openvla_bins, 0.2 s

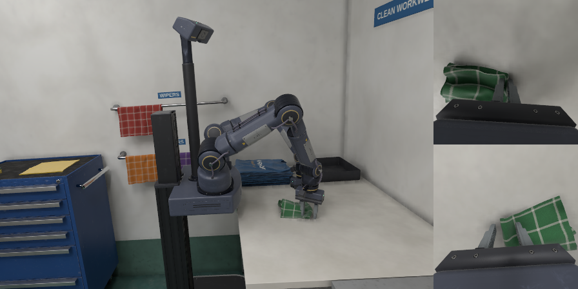R 405 306 1266, 7 94 33, -84 -12 53, 43. L 418 278 1392, 3 99 13, 98 -6 20, 8. Base. Camera 1420, -7 -97 -22

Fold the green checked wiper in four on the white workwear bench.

126 127 129 128 128 128 69 128 128 128 128 128 128 10 128 128 128
